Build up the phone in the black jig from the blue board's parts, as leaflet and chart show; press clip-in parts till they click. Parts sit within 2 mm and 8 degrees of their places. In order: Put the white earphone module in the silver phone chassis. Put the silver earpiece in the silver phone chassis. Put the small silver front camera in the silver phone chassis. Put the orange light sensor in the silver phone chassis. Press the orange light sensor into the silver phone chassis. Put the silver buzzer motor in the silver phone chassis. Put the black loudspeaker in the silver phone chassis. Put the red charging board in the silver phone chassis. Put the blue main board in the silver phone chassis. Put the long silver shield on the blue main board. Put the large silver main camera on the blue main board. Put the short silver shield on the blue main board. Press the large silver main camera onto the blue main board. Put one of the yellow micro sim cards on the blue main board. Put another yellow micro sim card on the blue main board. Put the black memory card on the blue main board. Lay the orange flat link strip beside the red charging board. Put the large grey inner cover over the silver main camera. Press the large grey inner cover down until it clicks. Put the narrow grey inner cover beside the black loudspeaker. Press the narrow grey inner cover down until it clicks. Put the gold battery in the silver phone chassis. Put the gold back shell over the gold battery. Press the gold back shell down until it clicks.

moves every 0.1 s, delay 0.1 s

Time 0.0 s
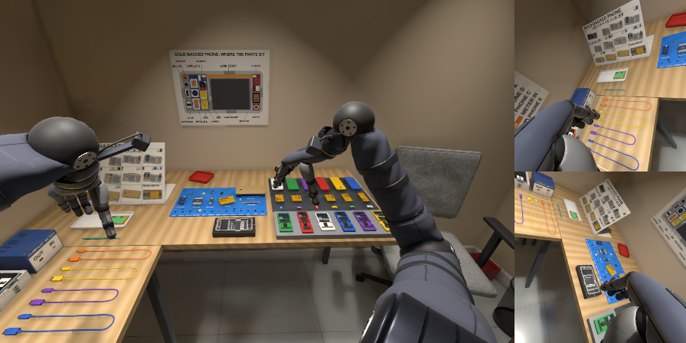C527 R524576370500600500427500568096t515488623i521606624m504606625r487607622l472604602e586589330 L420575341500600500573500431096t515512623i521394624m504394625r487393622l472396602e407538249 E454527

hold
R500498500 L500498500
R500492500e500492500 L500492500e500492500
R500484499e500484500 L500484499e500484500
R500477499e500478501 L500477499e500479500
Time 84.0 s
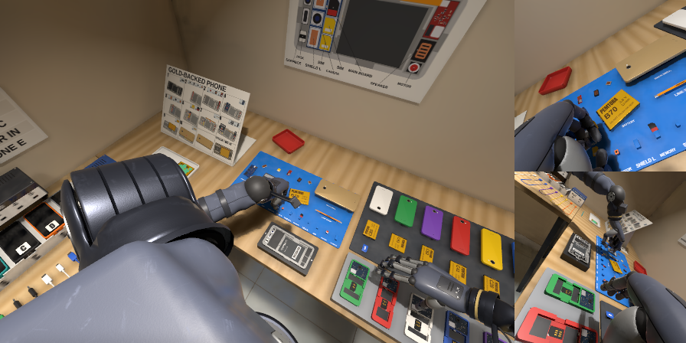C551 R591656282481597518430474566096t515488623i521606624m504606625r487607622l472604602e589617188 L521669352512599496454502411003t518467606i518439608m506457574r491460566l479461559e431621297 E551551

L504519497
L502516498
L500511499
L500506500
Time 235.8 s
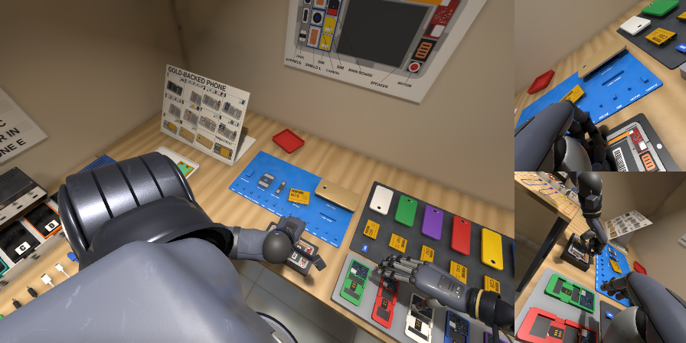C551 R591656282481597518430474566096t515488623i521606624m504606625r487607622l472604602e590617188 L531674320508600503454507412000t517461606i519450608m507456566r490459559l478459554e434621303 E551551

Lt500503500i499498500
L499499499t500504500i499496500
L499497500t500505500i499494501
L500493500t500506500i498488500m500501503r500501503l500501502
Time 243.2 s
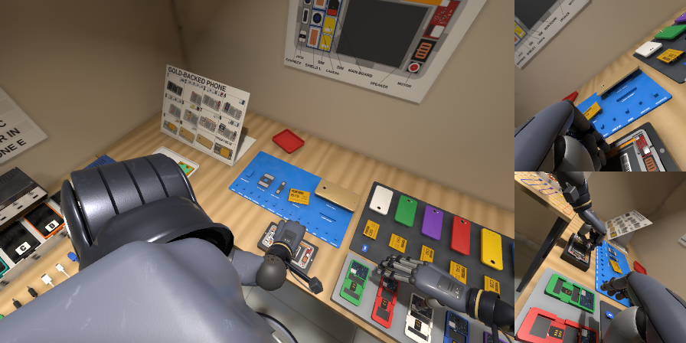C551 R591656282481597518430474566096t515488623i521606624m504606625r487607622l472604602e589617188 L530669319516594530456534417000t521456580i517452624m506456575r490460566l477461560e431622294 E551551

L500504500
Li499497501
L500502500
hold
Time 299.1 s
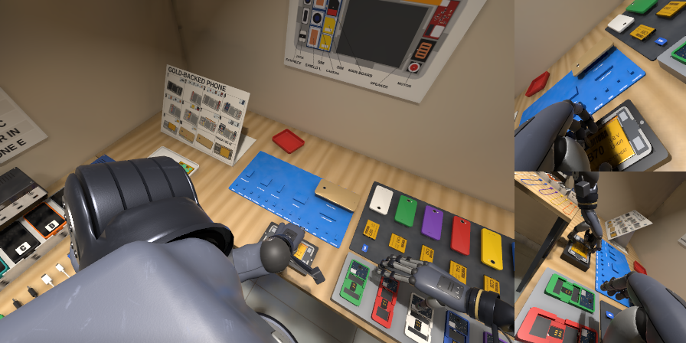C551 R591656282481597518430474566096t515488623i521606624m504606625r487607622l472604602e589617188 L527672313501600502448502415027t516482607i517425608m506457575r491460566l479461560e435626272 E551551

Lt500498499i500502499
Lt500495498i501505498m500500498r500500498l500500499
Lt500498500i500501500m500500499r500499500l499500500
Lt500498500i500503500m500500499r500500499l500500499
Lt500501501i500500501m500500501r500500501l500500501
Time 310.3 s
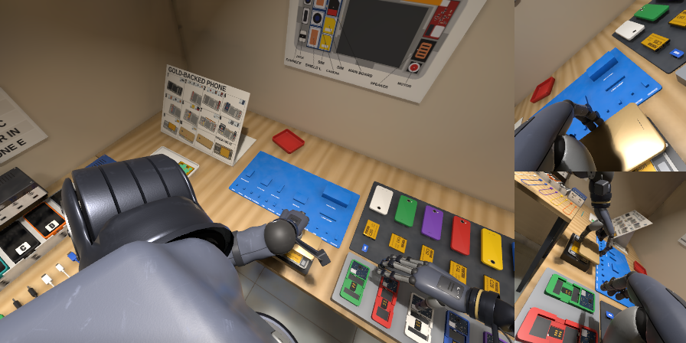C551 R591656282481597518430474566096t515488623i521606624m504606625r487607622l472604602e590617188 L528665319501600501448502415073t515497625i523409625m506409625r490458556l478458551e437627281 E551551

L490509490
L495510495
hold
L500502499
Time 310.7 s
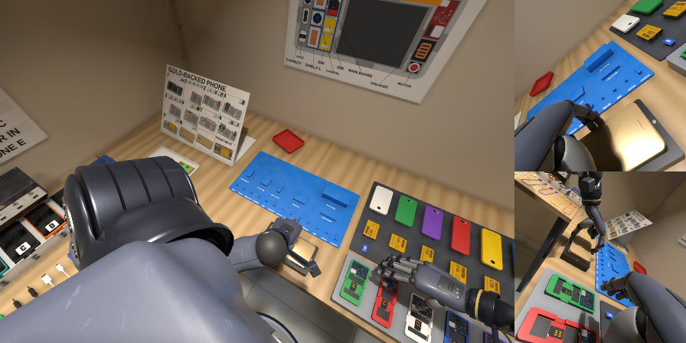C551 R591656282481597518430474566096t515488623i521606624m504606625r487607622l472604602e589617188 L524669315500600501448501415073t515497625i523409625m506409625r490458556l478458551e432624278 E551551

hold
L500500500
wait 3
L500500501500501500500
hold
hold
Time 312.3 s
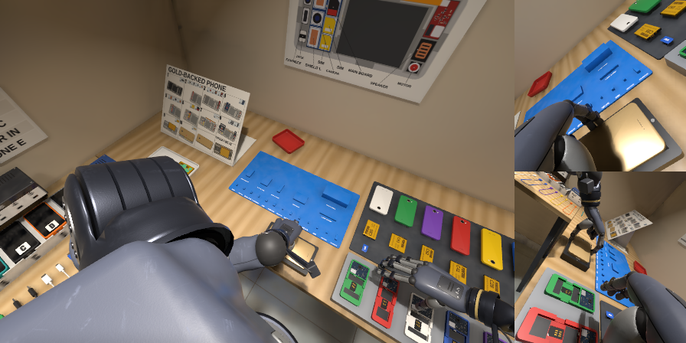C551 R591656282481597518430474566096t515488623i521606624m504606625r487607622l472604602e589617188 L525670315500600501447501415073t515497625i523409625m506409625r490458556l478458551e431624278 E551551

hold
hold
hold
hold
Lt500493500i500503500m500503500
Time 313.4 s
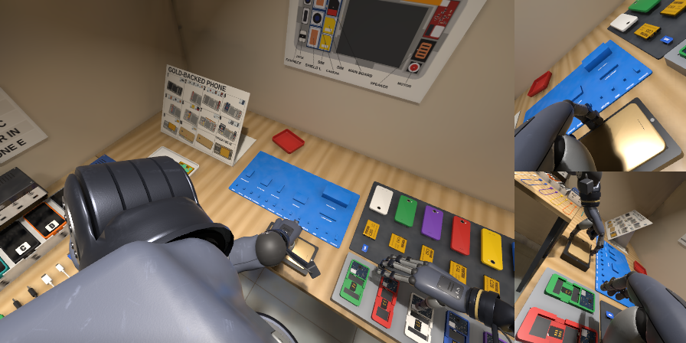C551 R591656282481597518430474566096t515488623i521606624m504606625r487607622l472604602e589617188 L525670315500600501447501415079t516500624i523406625m506406625r490458556l478458551e431624278 E551551

Li500499500m500499500r500501504l501502505
L500499500t499501500r500502507l500501504
L500498500
L500495500r500501505l500500502
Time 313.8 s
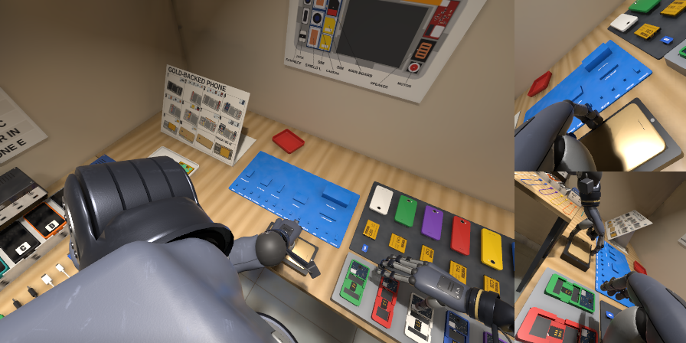C551 R591656282481597518430474566096t515488623i521606624m504606625r487607622l472604602e589617188 L525670315500600501447501415082t515502624i523405625m506405625r490460562l478460556e431624278 E551551

L500492500r500500502
L500492500r500500502
Ll501500502
hold
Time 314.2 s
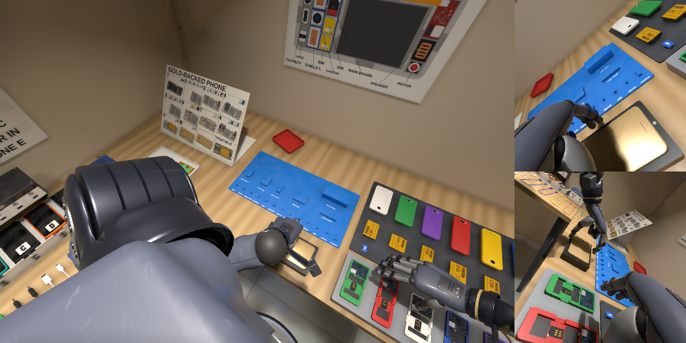C551 R591656282481597518430474566096t515488623i521606624m504606625r487607622l472604602e589617188 L525667315500600501447501415082t515502624i523405625m506405625r490460565l478460557e431624278 E551551

hold
Lt500492500i500508500m500508500l500501501
Lt500488500i500512500m500512500
Lt500488500i500512500m500512500
Lt500499500i501500500m500501500
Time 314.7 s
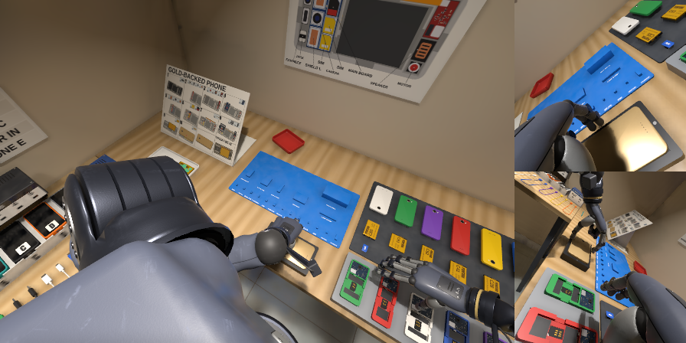C551 R591656282481597518430474566096t515488623i521606624m504606625r487607622l472604602e589617188 L525667315500600501447501415069t515495624i523412625m506411625r490460566l478461559e432624278 E551551

Lt500493500i500503500m500503500r500499499l501500499
Lt500497500i500504500m500503500r500499500l501500500
Li500505500
Lt500497500m500503500
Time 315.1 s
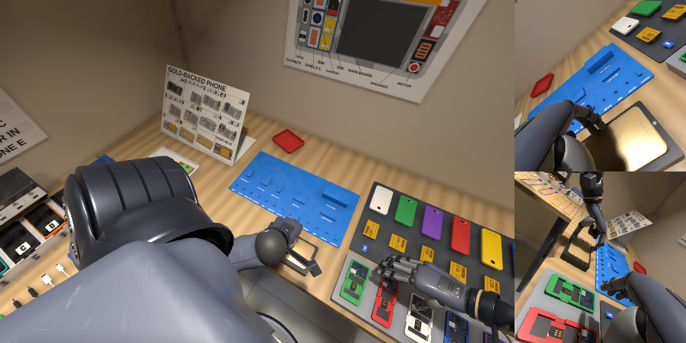C551 R591656282481597518430474566096t515488623i521606624m504606625r487607622l472604602e589617188 L525667315500600501447501415055t515488625i524418625m506417625r490460565l479461559e432624278 E551551

Lt501489499i500504500m500506499r500500498l500499498
Lt500498500i500502500m500502500r500501500l500499500
Lt500503500i500499500m500499500l500500501
Li500498500r500500501
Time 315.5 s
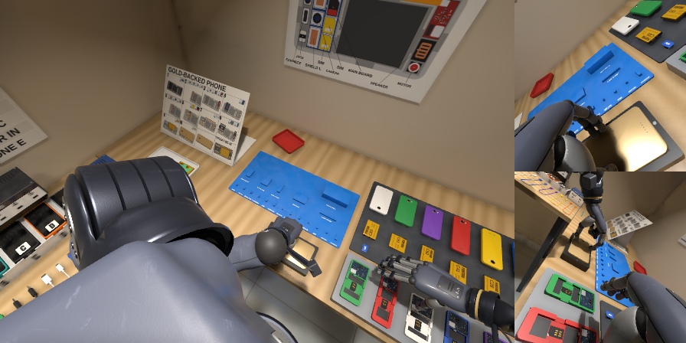C551 R591656282481597518430474566096t515488623i521606624m504606625r487607622l472604602e589617188 L525667315500600501447501415044t515481624i524422626m506423625r490460565l479460558e432624278 E551551

L500502501501500499500t500503500
L500504501
L499505500500500500500
L499504500
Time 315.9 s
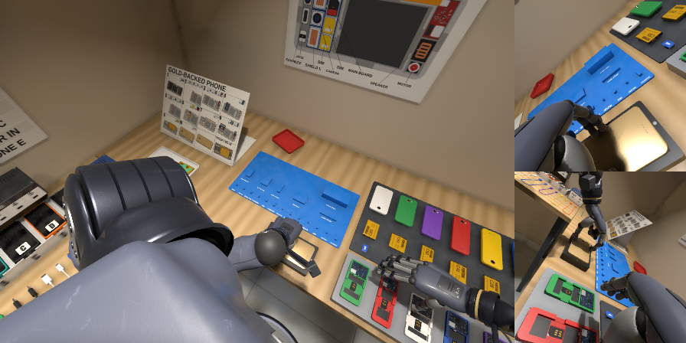C551 R591656282481597518430474566096t515488623i521606624m504606625r487607622l472604602e589617188 L525668315501600502447502415051t515487624i524420626m506420625r490460566l479461560e431624278 E551551

L500504500
L500504500
hold
hold
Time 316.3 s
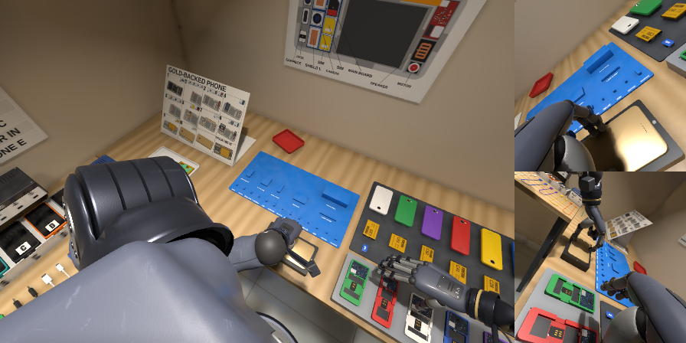C551 R591656282481597518430474566096t515488623i521606624m504606625r487607622l472604602e590617188 L525669315501600502447502415051t515487624i524420626m506420625r490460566l479461560e431624278 E551551

L500503500
L499501500
L499497500
L500492500
L500491500
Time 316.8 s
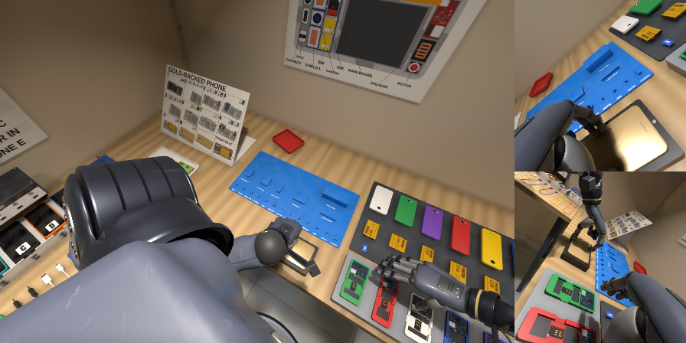C551 R591656282481597518430474566096t515488623i521606624m504606625r487607622l472604602e589617188 L524668315501600501447501415051t515487624i524420626m506420625r490460566l479461560e431624278 E551551

hold
hold
hold
L500492500t500508500i500492500m500492500
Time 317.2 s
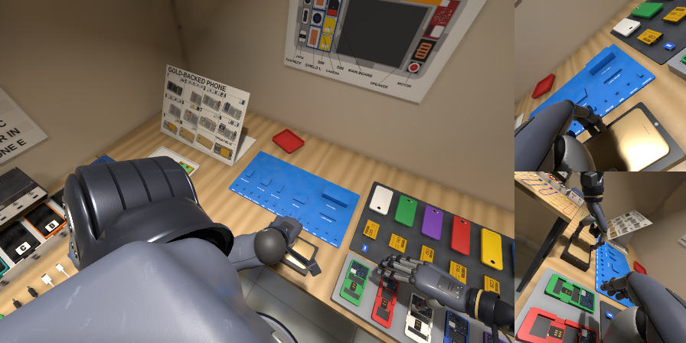C551 R591656282481597518430474566096t515488623i521606624m504606625r487607622l472604602e589617188 L524666315501600502447502415051t515487624i524420626m506420625r490460566l479461560e431624278 E551551

L501483502t500514500i500486500m500486500
L503475508
L504472514m500493500e510504517
L506473521
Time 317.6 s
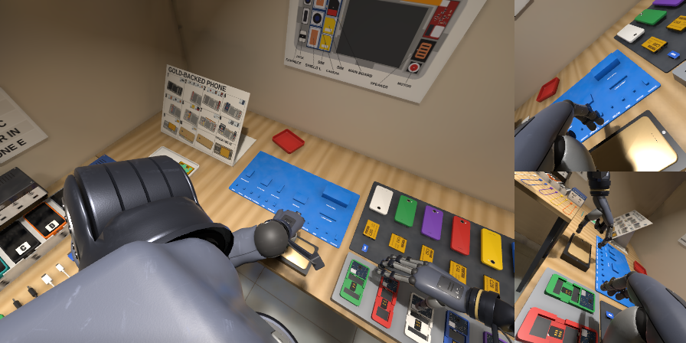C551 R591656282481597518430474566096t515488623i521606624m504606625r487607622l472604602e590617188 L525658317501600502447502415077t515499624i524407626m506407625r490460566l479461560e433625280 E551551

L508477526
L508481526
L507485523
L505489518
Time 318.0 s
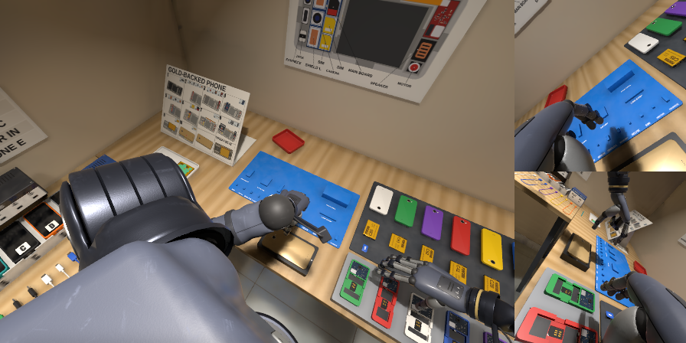C551 R591656282481597518430474566096t515488623i521606624m504606625r487607622l472604602e589617188 L528649328501600502447502415079t515501624i524406626m506406625r490460566l479461560e439627289 E551551

L504492514
L502496508
hold
hold
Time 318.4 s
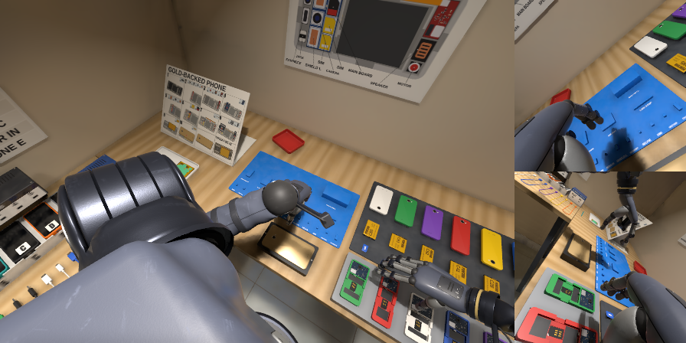C551 R591656282481597518430474566096t515488623i521606624m504606625r487607622l472604602e589617188 L529646333501600502447502415079t515501624i524406626m506406625r490460566l479461560e442627294 E551551

L500499499
hold
hold
hold
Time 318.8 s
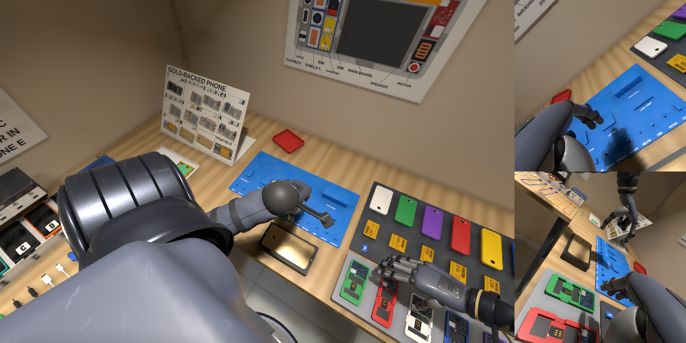C551 R591656282481597518430474566096t515488623i521606624m504606625r487607622l472604602e589617188 L530646333501600502447502415079t515501624i524406626m506406625r490460566l479461560e442627294 E551551

hold
hold
hold
hold
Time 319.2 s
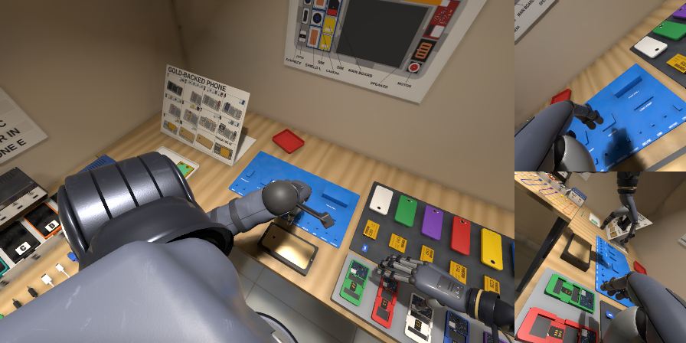C551 R591656282481597518430474566096t515488623i521606624m504606625r487607622l472604602e589617188 L530646333501600502447502415079t515501624i524406626m506406625r490460566l479461560e442627294 E551551

hold
hold
hold
hold
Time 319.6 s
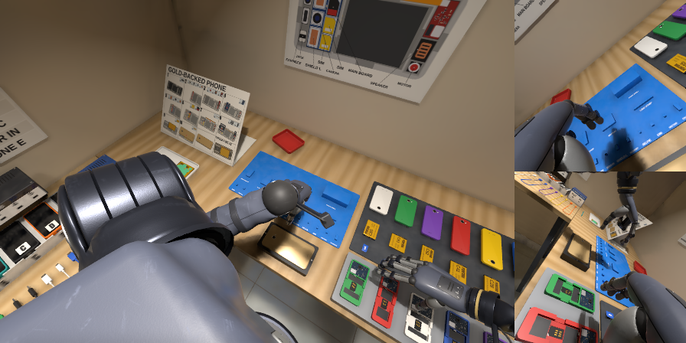C551 R591656282481597518430474566096t515488623i521606624m504606625r487607622l472604602e589617188 L530646333501600502447502415079t515501624i524406626m506406625r490460566l479461560e442627294 E551551

done
